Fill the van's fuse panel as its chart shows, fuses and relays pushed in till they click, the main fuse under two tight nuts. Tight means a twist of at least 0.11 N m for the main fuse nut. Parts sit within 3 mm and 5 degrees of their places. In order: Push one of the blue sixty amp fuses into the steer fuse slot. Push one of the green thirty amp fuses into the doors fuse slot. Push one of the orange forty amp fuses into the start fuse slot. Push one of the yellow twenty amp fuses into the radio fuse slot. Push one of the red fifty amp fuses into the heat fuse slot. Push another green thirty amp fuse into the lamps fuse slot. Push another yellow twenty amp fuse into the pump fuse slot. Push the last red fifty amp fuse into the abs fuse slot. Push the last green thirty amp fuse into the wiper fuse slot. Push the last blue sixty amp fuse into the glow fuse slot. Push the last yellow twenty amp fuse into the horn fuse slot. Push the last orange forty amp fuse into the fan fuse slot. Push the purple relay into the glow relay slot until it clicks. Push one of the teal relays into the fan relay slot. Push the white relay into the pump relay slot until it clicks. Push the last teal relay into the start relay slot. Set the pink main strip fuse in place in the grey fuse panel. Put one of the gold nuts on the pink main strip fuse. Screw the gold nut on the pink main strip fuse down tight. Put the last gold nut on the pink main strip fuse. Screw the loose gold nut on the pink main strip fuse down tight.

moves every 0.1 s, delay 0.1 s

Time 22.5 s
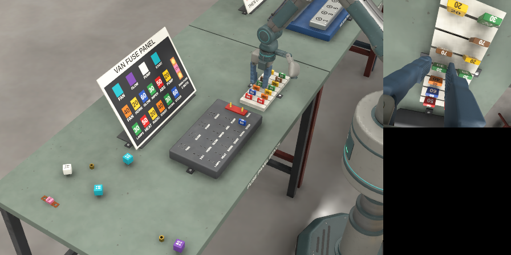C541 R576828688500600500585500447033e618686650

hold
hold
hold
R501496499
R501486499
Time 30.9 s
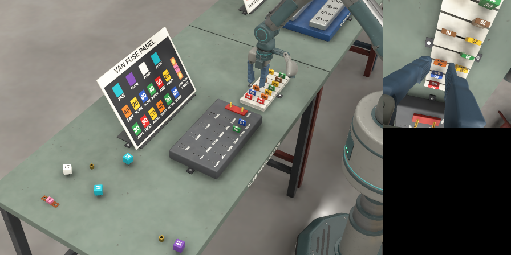C541 R572822681500600500585500447033e617682645

R500516499
R501513499
R500506499501500501466
R501501499
R501499499500500500500
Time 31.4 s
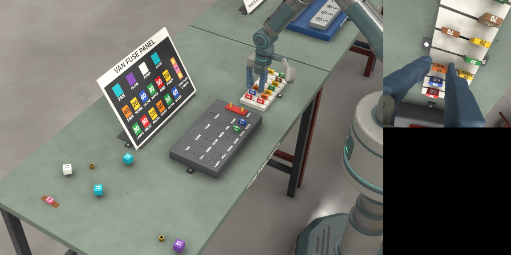C541 R571828681500600500585500447033e615685646

hold
hold
hold
hold
hold
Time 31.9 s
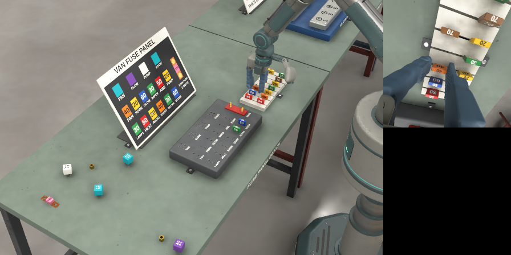C541 R571828681500600500585500447028e615685646

hold
hold
R500497499
R500488498
R500475497
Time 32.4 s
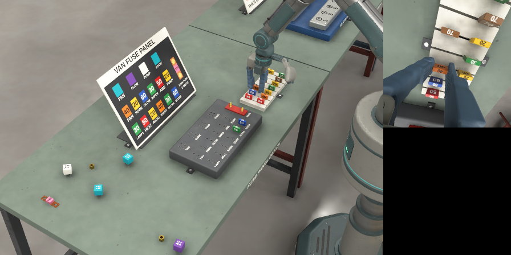C541 R571828681500600500585500447027e615685646

R499459492
R496450484
R489456467
R482470452
R477486442
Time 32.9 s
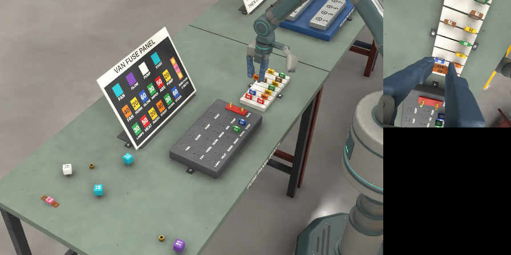C541 R568809673500600500585500447027e621674637

R476494439
R477499438
R478500437
R477499437
R476499438
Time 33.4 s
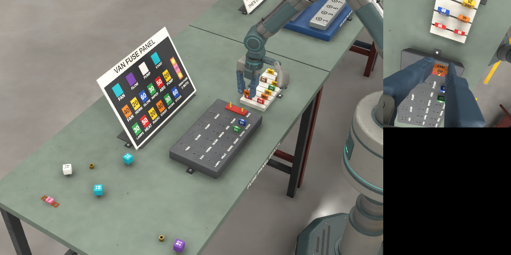C541 R555806640501600501585500447027e615670618

R476499438
R477500438
R477499438
R478501441
R482509452
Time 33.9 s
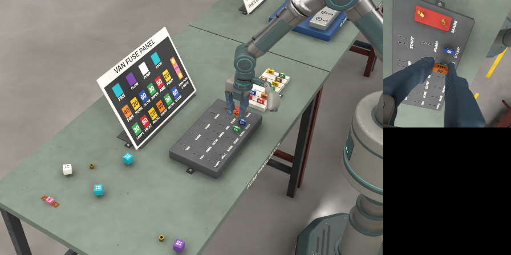C541 R544806612501600501585500447027e610672605

R487520467
R493523483
R498519495
R501510500
hold
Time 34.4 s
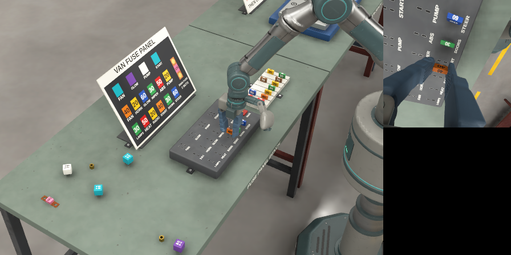C541 R539815600500600500585500447027e603678597

hold
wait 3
R502498502
hold
hold
R501499501
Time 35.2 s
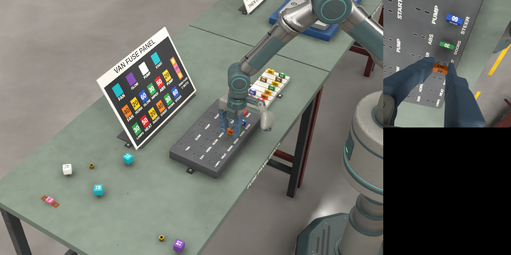C541 R539816601500600500585500447027e602679598

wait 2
R501502500
R501505499
R500507499
R500507500
R501510501
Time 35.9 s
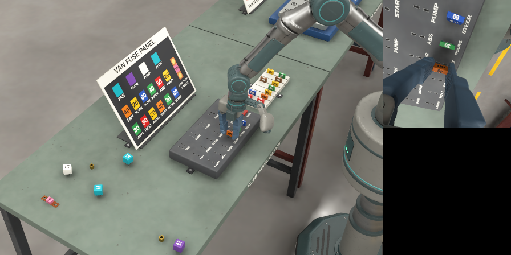C541 R539818600500600500585500447027e601680598

R502513501
R501518500
R501518500
R501518501
R501513500
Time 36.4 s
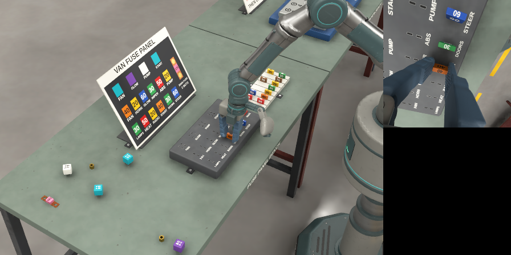C541 R539821600499600500585501447027e599683598

R501507500
R502500500
R502499500
hold
hold
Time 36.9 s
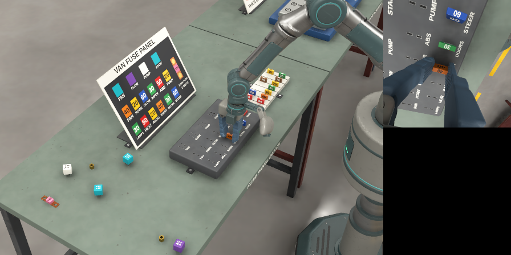C541 R539821600500600500585500447027e599682598

R501498500500499500510
R501498500500499500506
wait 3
R501499501
R502493501
R502482501
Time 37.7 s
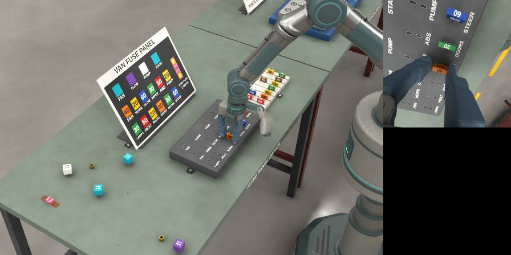C541 R539821600500600500585500448033e599682598

R507473509
R515471525
R522478543
R526488556
R527497560
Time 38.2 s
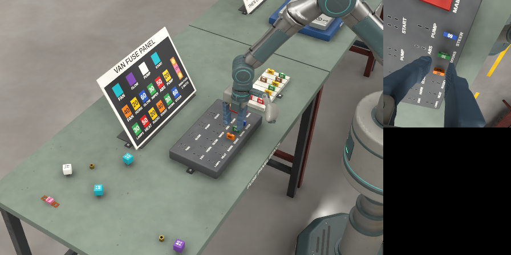C541 R544811609500600500585500448033e607674602

R528499561
R528499561
R528499561
R528499561
R528499560
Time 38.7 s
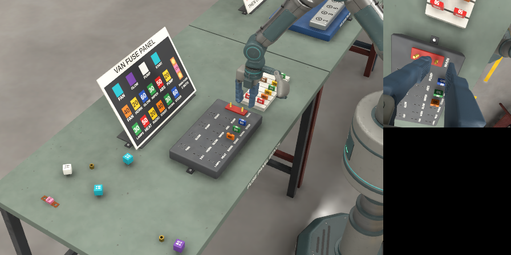C541 R557810639500600499585500448033e614671619

R528499560
R528500560
R527500561
R527499561
R527499561
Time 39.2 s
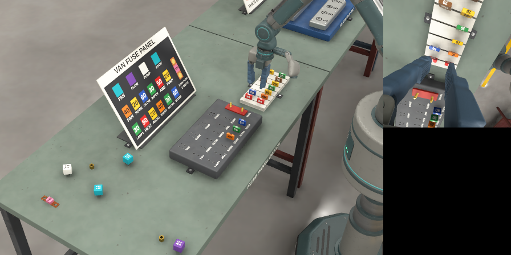C541 R572810672500600499585500448033e623673638

R528499560
R527500559
R527500559
R523508551
R518520538
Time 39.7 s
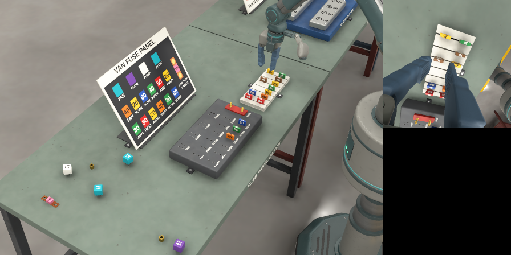C541 R586811702500600499585500448033e630678654

R510527521
R504524509
R501514501
R501506498
hold
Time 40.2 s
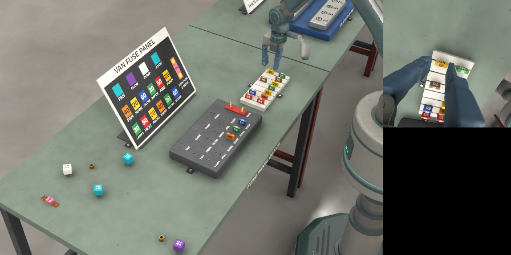C541 R589821711500600499585499448033e629685660

hold
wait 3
R500498498
R500498497
hold
hold
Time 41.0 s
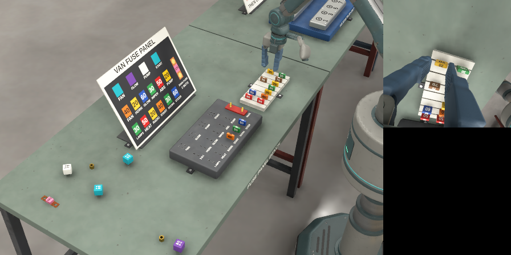C541 R589821710500600500585500448033e629685660

hold
R502500499500501500500
R502503499
R502510499
R501515499
R501513499
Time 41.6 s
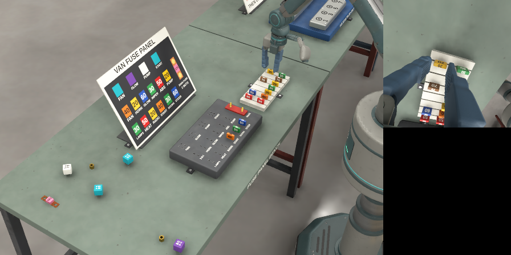C541 R590823710500600500585500447033e628686660

R501507499501500500466
hold
hold
hold
hold
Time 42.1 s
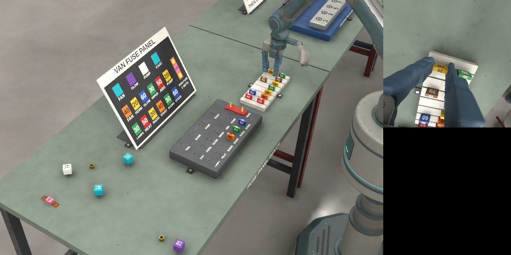C541 R590827710500600500585500447028e627689661

hold
R500497499
R500487499
R500474498
R498458491
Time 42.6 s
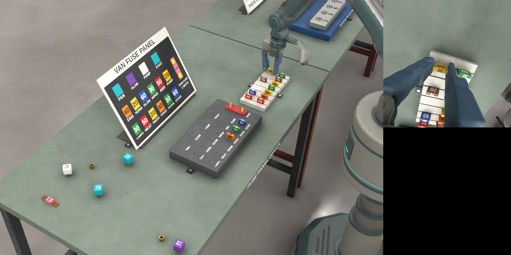C541 R589823710500600500585500447027e628686660

R493450482
R485457465
R478473450499500500500
R473488440
R471495438
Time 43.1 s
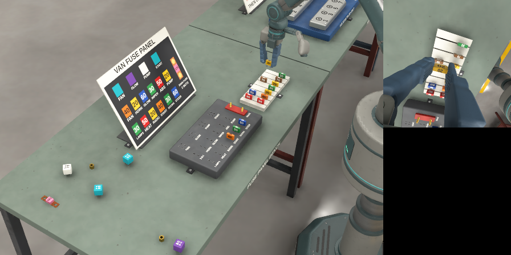C541 R581807692500600501585500447027e628673645

R472499437
R472500437
R472499437
R472499437
R472499437
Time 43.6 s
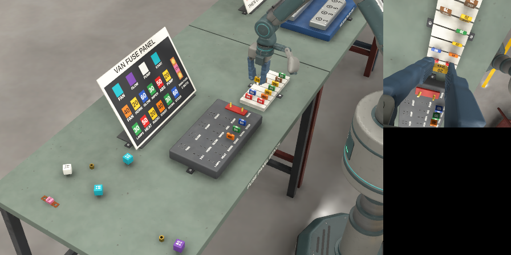C541 R567806661501600501585500447027e621669629

R471499437
R471499438
R471499438
R471499438499500501500
R471499437
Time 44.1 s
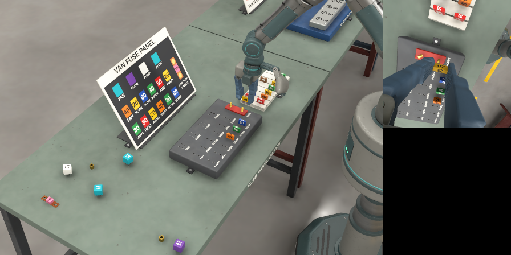C541 R554806634501600501585500447027e615670616

R472499437
R472500438
R471499439
R472501441
R477510451
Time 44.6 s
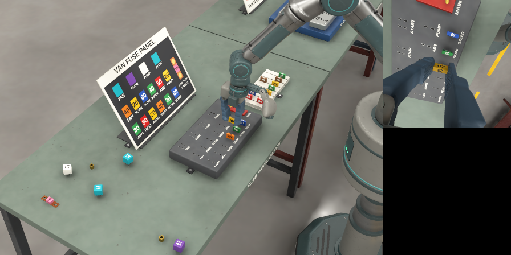C541 R539806603500600501584500446027e608673600

R484519464
R492522481
R497519494
R501511500
hold
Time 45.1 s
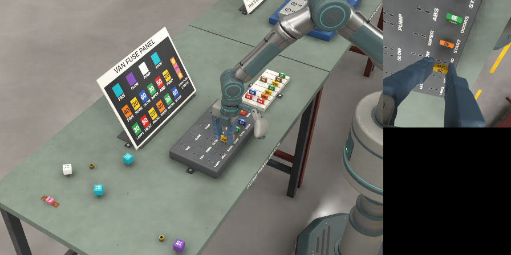C541 R533815590500600500585500447027e600681592

hold
hold
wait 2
R501499502
R501499503
hold
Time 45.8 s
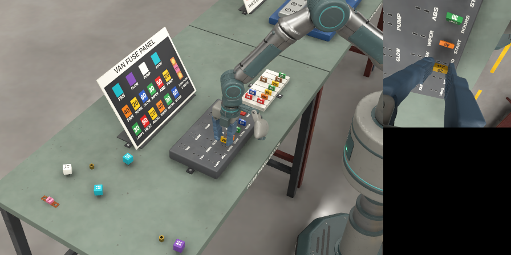C541 R533816590500600500585500447027e600682592

hold
hold
R502500501
R502502501
R502504500
R502506500
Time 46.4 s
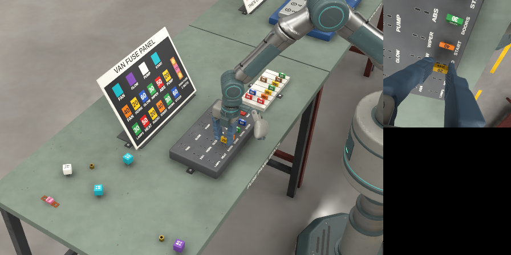C541 R533817591500600500585500447027e599682593

R501509500
R501513501
R501516501
R502518501
R502518501
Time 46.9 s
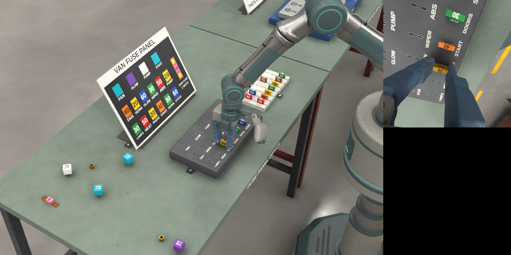C541 R533821591499600500585501447027e597685592

R502513501
R502506501
R503499501
R503498501
R503497501
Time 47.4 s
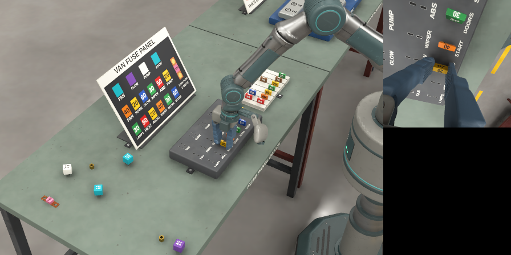C541 R533821591500600500585500447027e597685592

hold
hold
R503497501500500500510
R502497501500500500506
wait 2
R502493500
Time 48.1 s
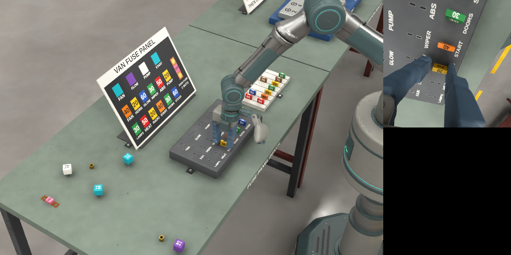C541 R533820591500600500585500447033e598684593

R502483500
R507474510
R513472528
R520480546
R522489557
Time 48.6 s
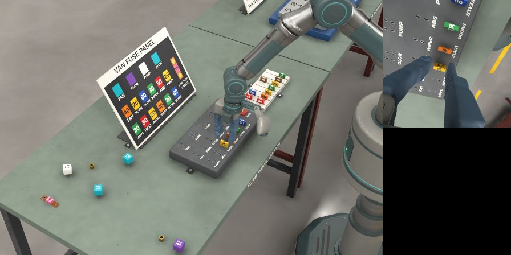C541 R536813595499600500585501447033e603678595

R524497561
R524499563
R525499563
R524499563
R523499562
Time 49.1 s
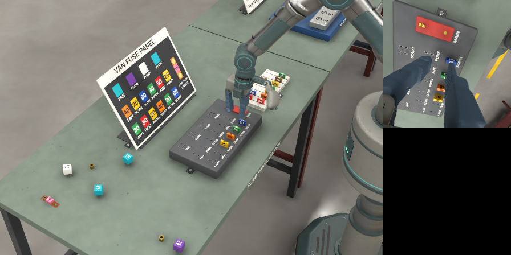C541 R547810625499600499585500447033e609673611

R523499562
R524499562
R524500561
R521508553
R515519540
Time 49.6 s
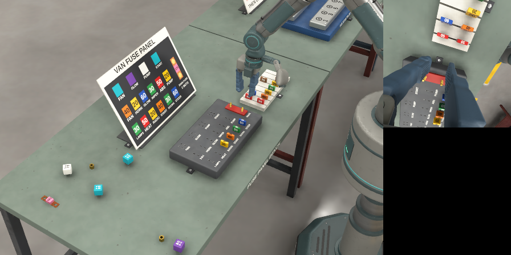C541 R559810655499600499585500447033e615673627

R509526523
R504524509
R501515502
hold
R501500499
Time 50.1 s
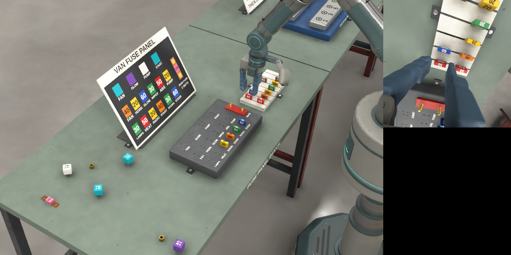C541 R563820667500600499585500447033e613680636

hold
hold
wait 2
R500499498
R500499497
hold
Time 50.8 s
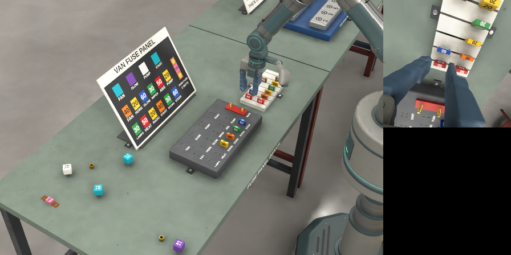C541 R563821667500600500585500447033e613680636

hold
hold
R500501499
R500505500
R500512500
R500516500
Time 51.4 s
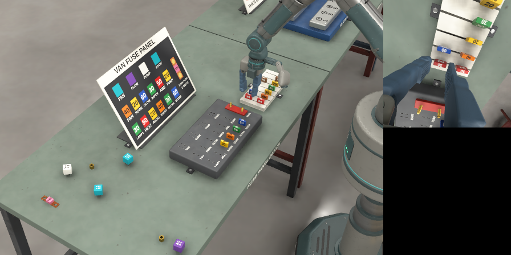C541 R563822667500600500585500447033e612681636

R501513499
R501506499500499500466
hold
hold
hold
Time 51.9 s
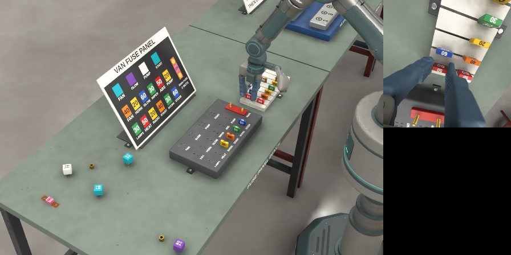C541 R562827667500600500585500448028e610684638

R501497499
R501487498
R500474497
R497458491
R494450481
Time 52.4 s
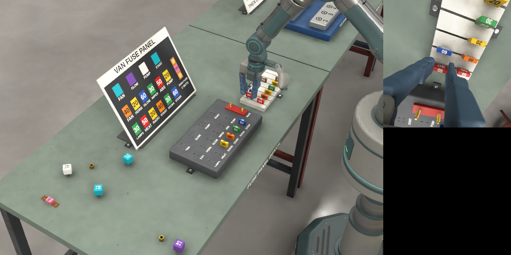C541 R562821666500600500585500447027e614679635

R486457463
R480473447
R475489437
R474496435
R474499435
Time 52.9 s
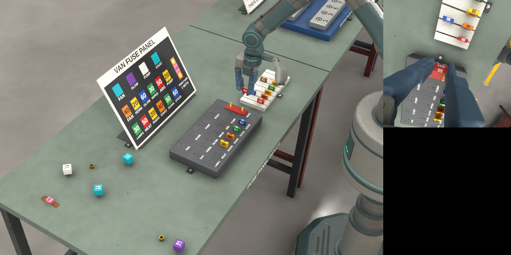C541 R555806648500600500585500447027e615672622

R475499436
R475499436
R475499436
R475500435
R475500436
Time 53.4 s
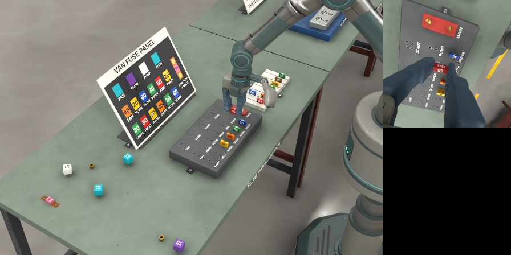C541 R540806613500600501585500447027e607674602

R475499436
R475501439
R480509449
R486519463
R493522481
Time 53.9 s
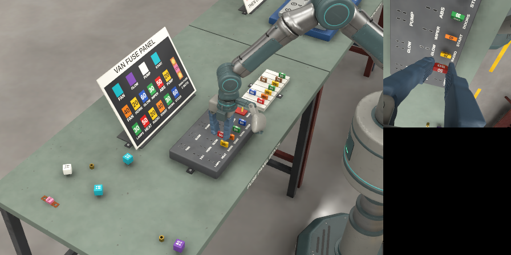C541 R528809584500600501585500447027e600682588

R497519494
R500510500
hold
hold
R502499501
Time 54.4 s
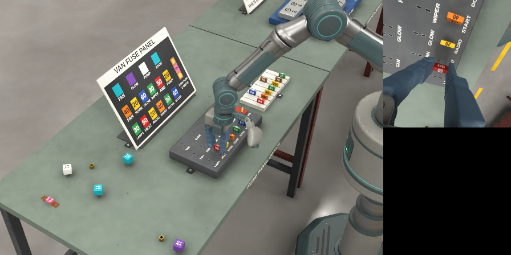C541 R527816580500600500585500447027e597686587

hold
hold
R502500502
R502503502
R502505502
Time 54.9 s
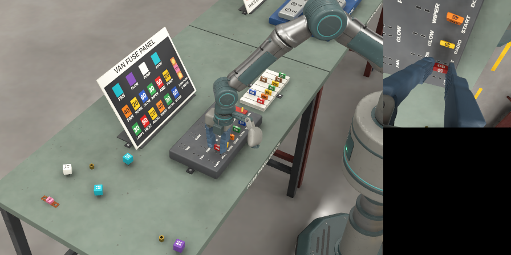C541 R527816581500600500585500447027e597686587

R501508501
R501511501
R501515500
R502519500
R502519500
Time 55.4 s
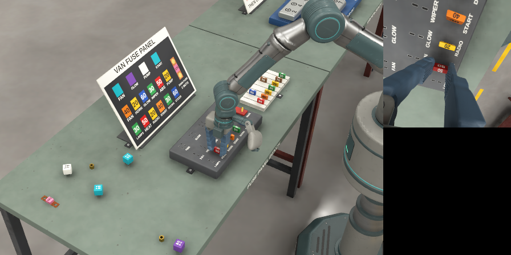C541 R527820581499600500585501447027e595688587

R501516501
R502511500
R502503500
R503499500
R503498500
